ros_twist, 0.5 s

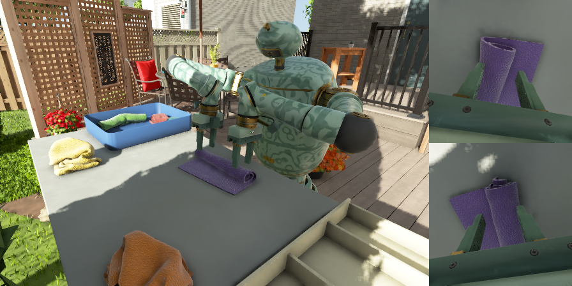R 474 -53 866, 10 0 -100, -99 -11 -10, 51. L 464 125 867, 11 1 -99, 99 8 11, 51. Base. Camera 975 620 1232, -58 -72 -39, -78 62 1

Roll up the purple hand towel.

right_twist: {linear: {x: -0.017, y: 0.001, z: 0.008}, angular: {x: 0.01, y: -0.19, z: 0.00}}
right_gripper: {position: 0.052}
left_twist: {linear: {x: -0.016, y: 0.000, z: 0.008}, angular: {x: -0.01, y: -0.18, z: 0.00}}
left_gripper: {position: 0.051}
cmd_vel: {linear: {x: 0.000, y: 0.000}, angular: {z: 0.000}}
